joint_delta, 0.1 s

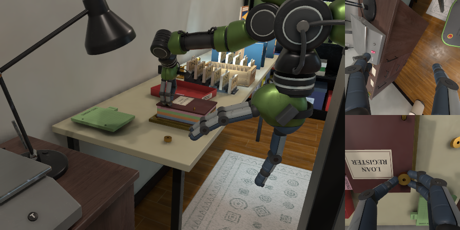R joints 23 -1 81 -40 -78 -89, 390 -410 889, 0 1 -100, 29 96 1, 16, tips 0 -16 143, 12 19 146, -12 17 146. L joints -14 -49 136 1 -91 14, 233 219 1026, 59 -1 -81, -81 0 -59, 126, tips 0 75 145, 12 -74 147, -12 -74 147. Torso joints 838. Base. Camera 306 674 1286, 6 -92 -39, -100 -8 3

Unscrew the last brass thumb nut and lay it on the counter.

R517458545527662286485t500520490i500480492m500481492 L497500500500500503500 B500500500
